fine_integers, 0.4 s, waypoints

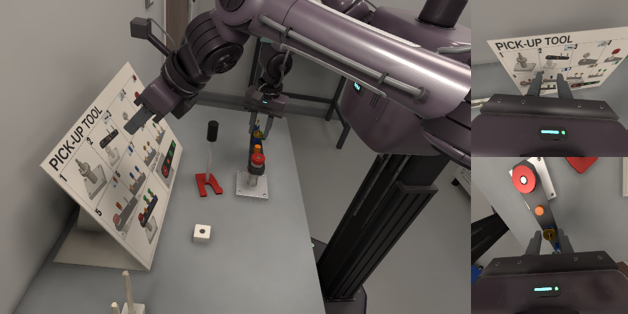R 353 -85 126, 0 0 -100, 89 -46 0, 33. L 649 142 282, 57 -21 -79, -35 -94 0, 30. Base. Camera 569 608 584, -18 -77 -62, -98 11 14
35314,-8475,12585,26768,16359,-9,3285,64927,14178,28180,28309,-5066,9597,2956,0,0,0

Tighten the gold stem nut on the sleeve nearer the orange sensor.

35299,-8457,12578,17901,25765,-13,3285,64934,14177,28220,28305,-5072,9621,2956,-18,1,1
